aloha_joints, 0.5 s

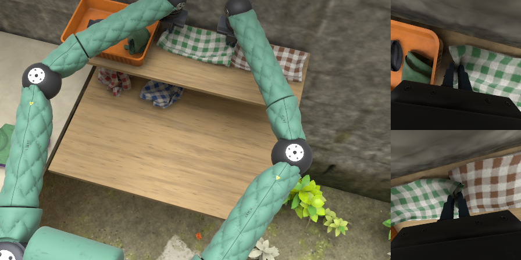R joints 103 25 -89 62 96 -92 37, 1017 -158 406, 14 7 -99, 1 -100 -7, 11. L joints 106 16 -95 58 90 -98 41, 1016 81 402, 13 18 -97, 2 -98 -18, 11. Torso joints 653. Base. Camera -19 -317 1705, 45 12 -89, 28 -96 1
[1.844, 0.272, -1.652, 1.010, 1.563, -1.715, 0.723, 0.10, 1.806, 0.440, -1.557, 1.081, 1.670, -1.610, 0.641, 0.10, 0.653, 0.000, 0.000, 0.000]

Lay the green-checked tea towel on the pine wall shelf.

[1.841, 0.268, -1.675, 1.016, 1.532, -1.725, 0.720, 0.06, 1.799, 0.442, -1.557, 1.085, 1.660, -1.596, 0.652, 0.05, 0.653, 0.000, 0.000, 0.000]
